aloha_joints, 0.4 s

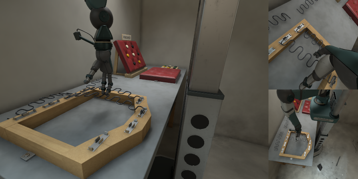R joints -44 76 120 -15 138, 278 226 916, 4 60 -80, -6 -80 -60, 96, tips 15 -13 123, 21 105 124, 4 106 125. Torso joints 971. Base. Camera -11 629 1072, 31 -89 -32, -94 -34 2
[-0.769, 1.319, 2.091, -0.262, 2.412, 1.00, 0.015, -0.013, 0.123, 0.021, 0.105, 0.124, 0.004, 0.106, 0.125, 0.971, 0.000, 0.000, 0.000]

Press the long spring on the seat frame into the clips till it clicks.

[-0.816, 1.243, 2.108, -0.211, 2.459, 1.00, 0.016, -0.013, 0.122, 0.021, 0.106, 0.124, 0.004, 0.106, 0.125, 0.971, 0.000, 0.000, 0.001]
